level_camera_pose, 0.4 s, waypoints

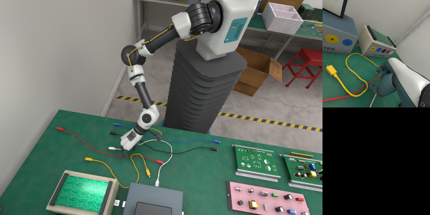R -96 817 342, -11 99 -13, -75 -17 -64, 15, tips 15 26 124, 15 68 125, 6 44 74, -10 41 66, -22 39 59. Base. Camera 870, 6 78 62, 100 -8 0
R476704335489599487425483436015t500500500i500500500m500500500r500500500l500500500 B500500500

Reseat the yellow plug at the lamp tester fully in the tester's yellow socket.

R477701334490599486425483436015i499500500m500500499
